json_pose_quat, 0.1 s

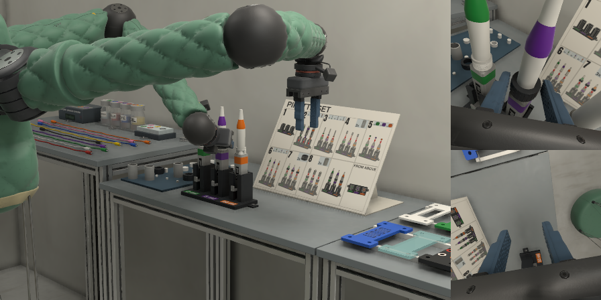R 727 -466 273, 0 0 -100, -100 -7 0, 46. L 753 -106 165, 79 49 -37, 52 -85 0, 45. Camera -620 -1730 591, 64 74 -20, 76 -65 0
{"right": {"position": [0.727, -0.466, 0.273], "rotation": [0.002, -0.733, 0.680, 0.001], "gripper": 0.046}, "left": {"position": [0.753, -0.106, 0.165], "rotation": [0.152, -0.798, -0.225, -0.539], "gripper": 0.045}}

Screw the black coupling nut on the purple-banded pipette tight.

{"right": {"position": [0.726, -0.466, 0.274]}, "left": {"position": [0.752, -0.106, 0.167], "rotation": [0.194, -0.778, -0.285, -0.525], "gripper": 0.032}}
